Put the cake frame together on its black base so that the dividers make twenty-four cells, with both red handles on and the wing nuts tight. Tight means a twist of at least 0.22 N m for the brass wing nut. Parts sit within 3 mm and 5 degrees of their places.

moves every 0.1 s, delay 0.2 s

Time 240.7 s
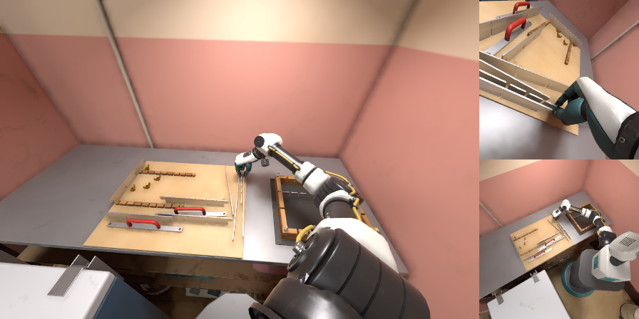C540 R503644395493600501401493514000t515539624i517551625m507543564r490541557l479541552e567595323 E455538

R500483498
R499479498
R500476499
R500471499
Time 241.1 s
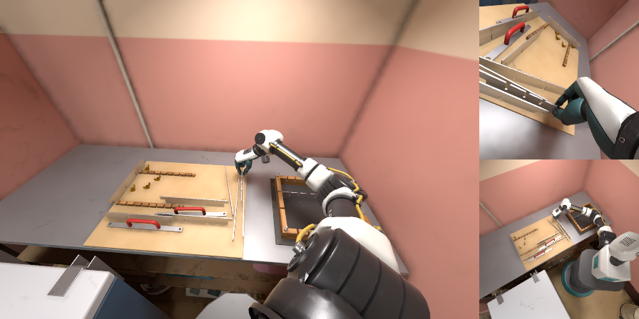C540 R503639395493600501401493514000t515539624i517551625m506544563r490542556l478542551e569592323 E455538

R500467499
R499465499
R499467498
R500478498
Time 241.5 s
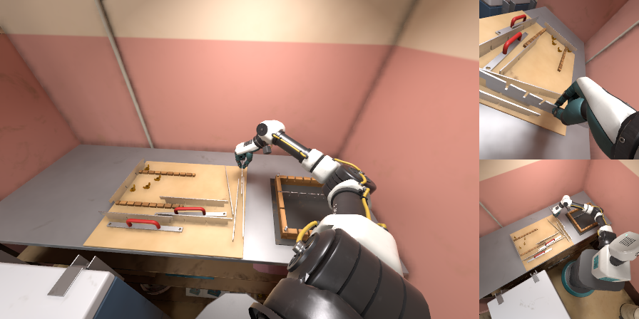C540 R503628395493600501401493514000t515539624i517551625m506544563r490542556l478542551e572585325 E455538

hold
hold
hold
hold
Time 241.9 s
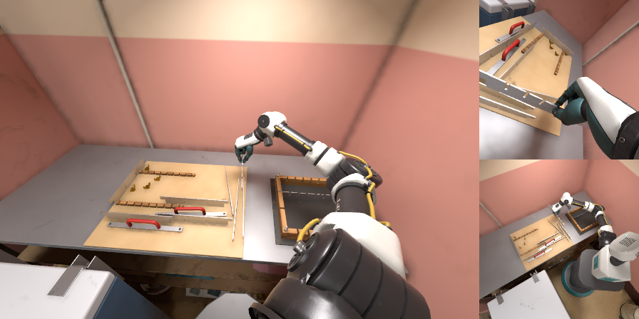C540 R503621395493600501401493514000t515539624i517551625m506544563r490542556l478542551e573580326 E455538

B499502497
B496506487
B491513474
Rt502510497i501491497m500501499r500501500 B487520460
B483526448
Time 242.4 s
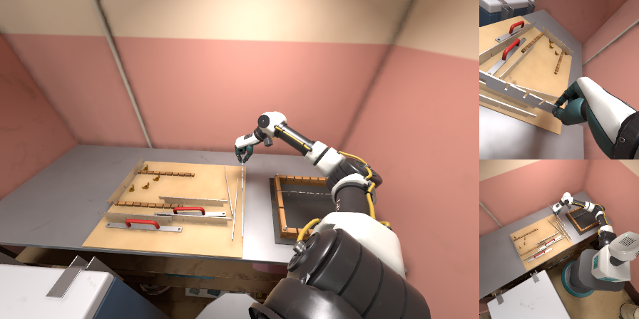C540 R503622394493600500401493514000t515539624i517551625m506544563r490542556l478542551e573580325 E455538

B480531438
B478535431
B477538426
B477539424
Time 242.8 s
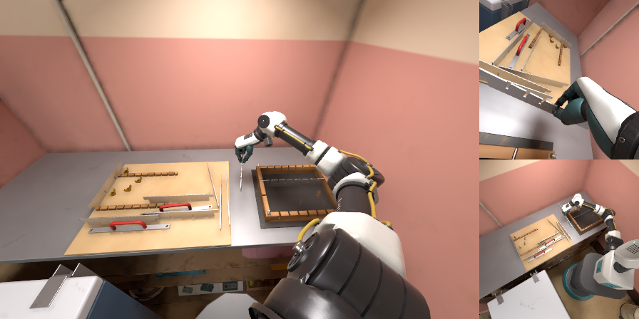C540 R503621394493600501401493514000t515539624i517552626m506545562r490543556l478542551e573579325 E455538

R499498499 B478538425
B478536428
B480532436
B483527445
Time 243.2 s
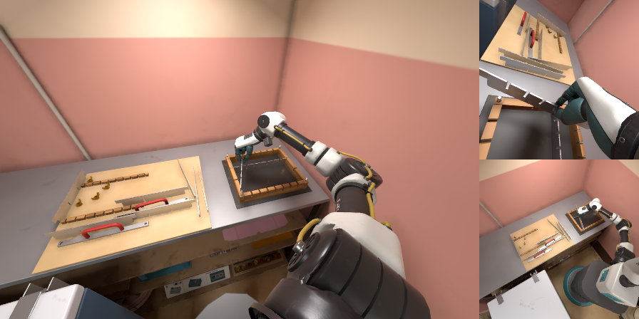C540 R503621395493600501401493514000t515539624i517552626m506545562r490543556l478542551e573580326 E455538

B486522456
B490515469
B495508484
hold
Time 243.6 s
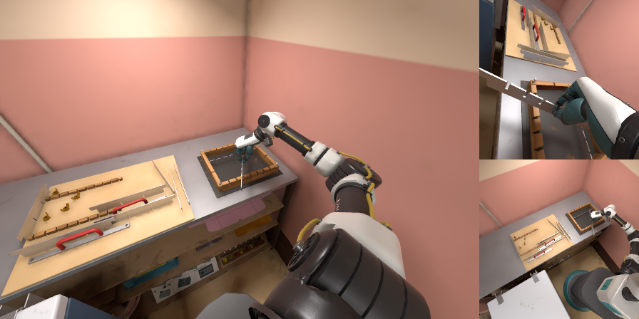C539 R503621395493600501401493514000t515539624i517552626m506545562r490543556l478542551e573581327 E455538

hold
hold
hold
hold
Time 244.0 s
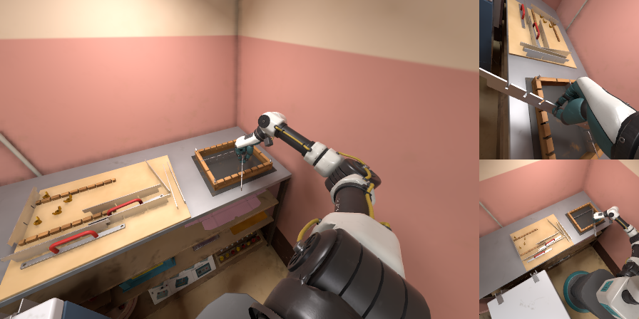C540 R504621395493600501401493514000t515539624i517552626m506545562r490543556l478542551e573581326 E455538

hold
hold
hold
hold
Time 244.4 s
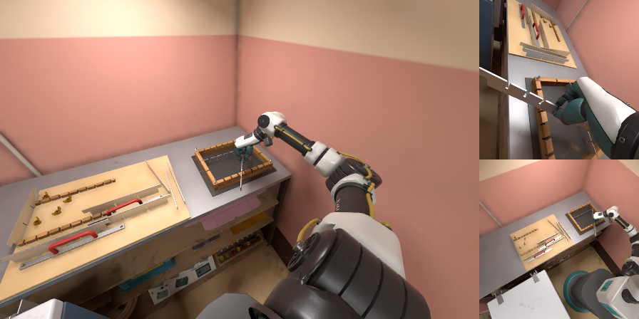C540 R503621395493600501401493514000t515539624i517552626m506545562r490543556l478542551e573580326 E455538

hold
R498498505500507500500
R496498511500515500500
R494498514501519501500
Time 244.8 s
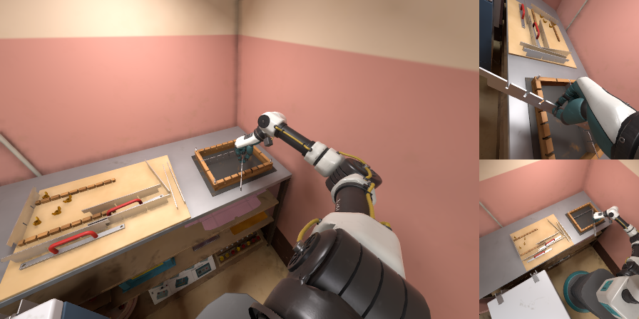C540 R503621395493600501401493514000t515539624i517552626m506545562r490543556l478542551e573580326 E455538

R494498515501519501500
R495498514501518500500
R495499514500518500500
R494498515501519500500
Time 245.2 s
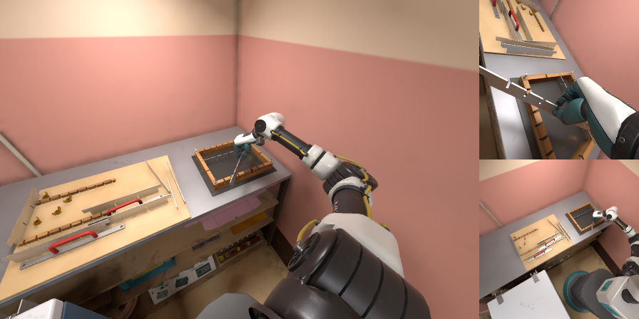C540 R502621401493600503407492537000t515539624i517552626m506545562r490543556l478542551e571584326 E455538

R494499515501519500500
R494498514501519500500
R495499514501518500500
R495499515501518500500
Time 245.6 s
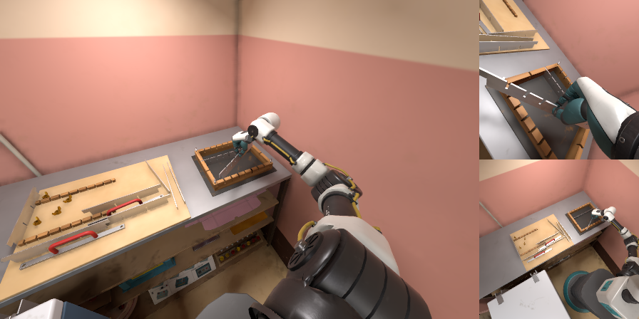C540 R500621407494600505420492560000t515539624i517552626m506545562r490543556l478542551e565592326 E455538

R495499515501518500500
R494498515501519500500
R495499514500519500500
R495504513500518500500
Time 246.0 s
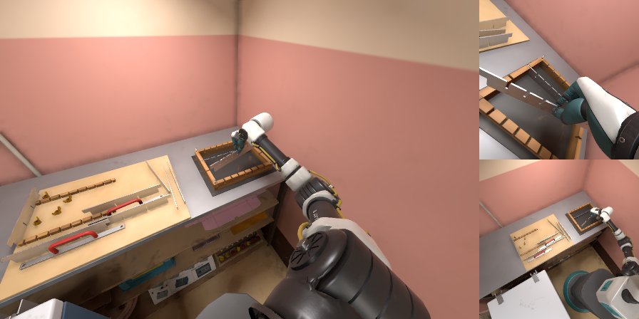C540 R498622414494600507438491578000t515539624i517552626m506545562r490543556l478542551e554600326 E455538

R496510512501515499500
R497518506501510499500
R499520501
R500515499
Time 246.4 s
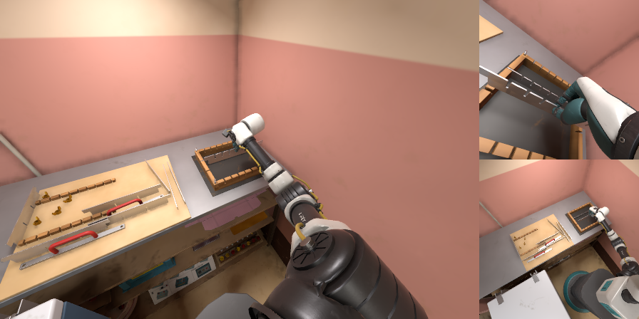C540 R496624420496600508460491591000t515539624i517552626m506545562r490543556l478542551e541605327 E455538

hold
hold
R500497498
R500497498
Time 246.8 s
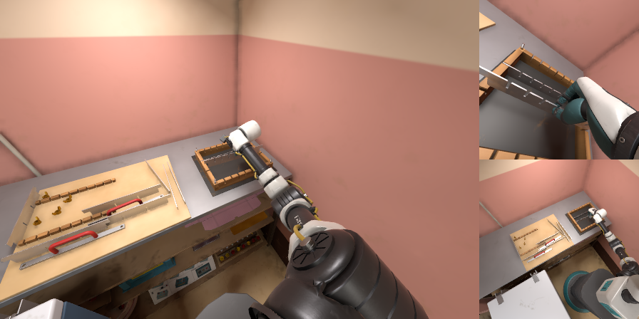C540 R496631421497600508463491593000t515539624i517552626m506545562r490543556l478542551e539607325 E455538

hold
hold
hold
hold
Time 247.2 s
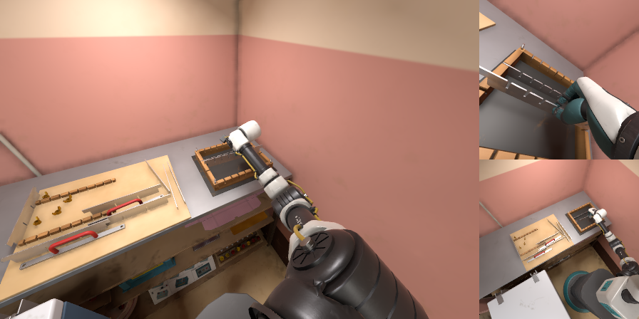C540 R496631421497600508463491593000t515539624i517552626m506545562r490543556l478542551e539607325 E455538

hold
hold
R500497498
hold
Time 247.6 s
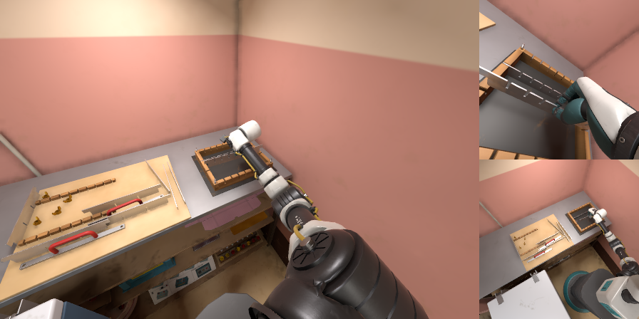C540 R496631421497600508463491593000t515539624i517552626m506545562r490543556l478542551e539607325 E455538

hold
hold
R503502497502499501500
R504506496503497501500
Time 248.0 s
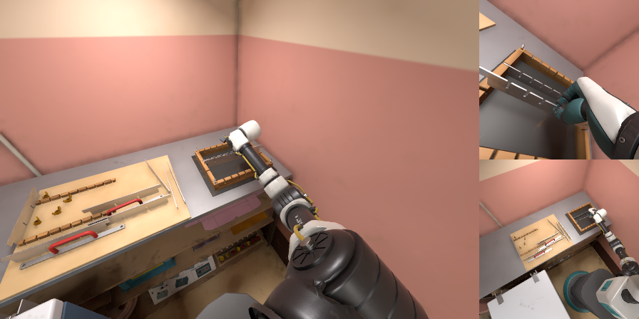C540 R496630421497600508463491593000t515539624i517552626m506545562r490543556l478542551e539607325 E455538

R504505496
R501500498501499501500
hold
hold
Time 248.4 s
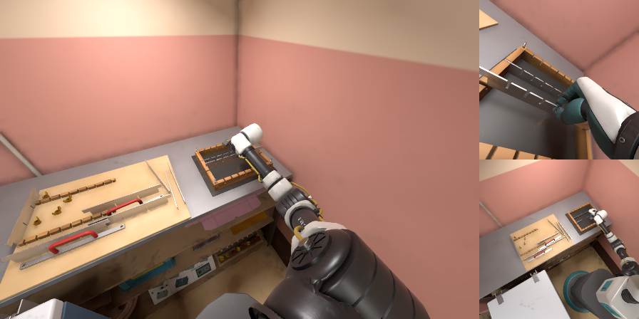C540 R497633420496599511461489591000t515539624i517552626m506545562r490543556l478542551e543608323 E455538

hold
hold
hold
hold
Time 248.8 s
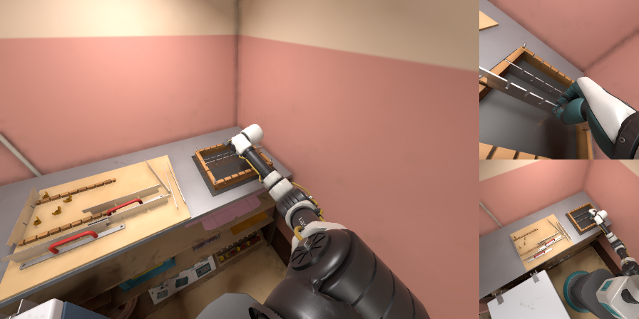C540 R497633421495599511461488591000t515539624i517552626m506545562r490543556l478542551e544608323 E455538

R500499498501500499500
R500500499
R500502499
R500502499
